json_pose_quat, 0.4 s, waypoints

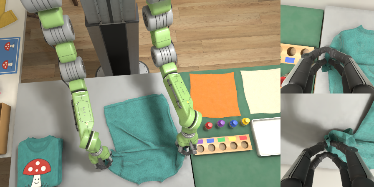R 612 -96 23, 35 11 -93, -31 95 0, 0, tips 19 -3 147, 18 13 147, -18 4 148, -18 -6 148. L 592 300 75, 42 3 -91, 8 -100 0, 0, tips 18 2 147, 18 -7 148, -18 -7 147, -18 10 147. Base. Camera 651 72 1179, -32 3 -95, 10 100 0
{"right": {"position": [0.612, -0.096, 0.023], "rotation": [0.187, -0.153, 0.970, 0.028], "gripper": 0.000, "thumb": [0.019, -0.003, 0.147], "index": [0.018, 0.013, 0.147], "middle": [-0.018, 0.004, 0.148], "ring": [-0.018, -0.006, 0.148]}, "left": {"position": [0.592, 0.300, 0.075], "rotation": [0.008, -0.975, -0.039, -0.217], "gripper": 0.000, "thumb": [0.018, 0.002, 0.147], "index": [0.018, -0.007, 0.148], "middle": [-0.018, -0.007, 0.147], "ring": [-0.018, 0.010, 0.147]}, "base": [0.000, 0.000, 0.000]}

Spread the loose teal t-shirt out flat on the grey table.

{"right": {"position": [0.612, -0.096, 0.030], "rotation": [0.187, -0.153, 0.970, 0.029], "thumb": [0.019, 0.029, 0.125], "index": [0.018, -0.031, 0.117], "middle": [-0.018, -0.040, 0.112], "ring": [-0.018, 0.035, 0.115]}, "left": {"position": [0.593, 0.299, 0.077], "rotation": [0.008, -0.976, -0.035, -0.213], "thumb": [0.018, -0.030, 0.123], "index": [0.018, 0.040, 0.110], "middle": [-0.018, 0.038, 0.111], "ring": [-0.018, -0.035, 0.113]}}
